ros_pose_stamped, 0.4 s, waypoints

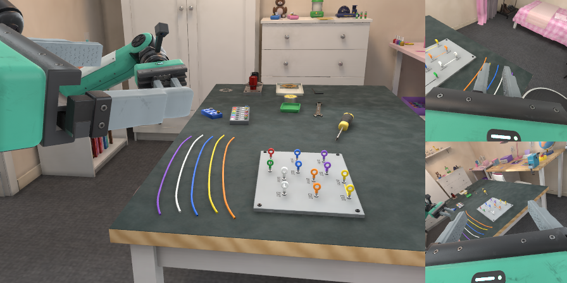R 524 -40 1064, 41 90 -13, 88 -43 -21, 110. L 353 436 922, 61 -70 -36, -76 -65 -4, 24. Camera 691 -323 1121, -30 89 -34, 95 31 -2
right_pose: {position: {x: 0.5245, y: -0.0396, z: 1.0636}, orientation: {x: -0.672, y: -0.338, z: -0.514, w: 0.413}}
right_gripper: {position: 0.1100}
left_pose: {position: {x: 0.3525, y: 0.4364, z: 0.9222}, orientation: {x: 0.744, y: -0.357, z: 0.519, w: 0.222}}
left_gripper: {position: 0.0237}

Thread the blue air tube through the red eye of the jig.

right_pose: {position: {x: 0.5245, y: -0.0397, z: 1.0635}, orientation: {x: -0.671, y: -0.338, z: -0.515, w: 0.413}}
left_pose: {position: {x: 0.4005, y: 0.3873, z: 0.8089}, orientation: {x: 0.719, y: -0.515, z: 0.380, w: 0.269}}
